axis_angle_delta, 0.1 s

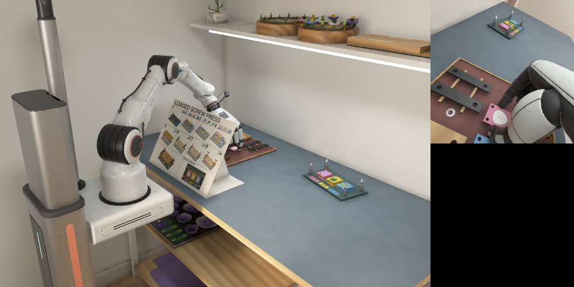R 723 203 28, 21 -2 -98, -4 -100 1, 21, tips 21 36 177, 21 94 178, 9 62 102, -14 57 91, -30 56 82. Base. Camera -478 -1168 799, 57 72 -38, 78 -62 -1

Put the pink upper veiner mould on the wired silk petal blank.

position: 0.0 0.0 -0.1; rotation: -0.99 0.11 0.06 0.1; gripper: 0.6; thumb: 0.1 1.0 -0.2; index: 0.1 -0.8 -0.2; middle: 0.0 0.0 -0.5; ring: 0.0 0.0 -0.4; little: 0.1 0.1 -0.4
base: 0.0 0.0 0.0
